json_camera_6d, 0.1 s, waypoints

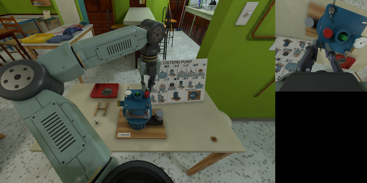R 46 -21 525, 0 73 68, -96 18 -19, 21. Base. Head 0 43. Camera 593, 0 -73 -68
{"arm": {"position": [0.046, -0.021, 0.525], "rotation": [0.263, 0.660, -0.704, -0.965, 0.180, -0.191], "gripper": 0.021}, "base": [0.000, 0.000, 0.000], "head": [0.001, 0.751]}

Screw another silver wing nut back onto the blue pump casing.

{"arm": {"position": [0.047, -0.016, 0.530], "rotation": [0.285, 0.652, -0.703, -0.958, 0.193, -0.210], "gripper": 0.021}, "base": [0.000, 0.000, -0.001], "head": [0.001, 0.750]}
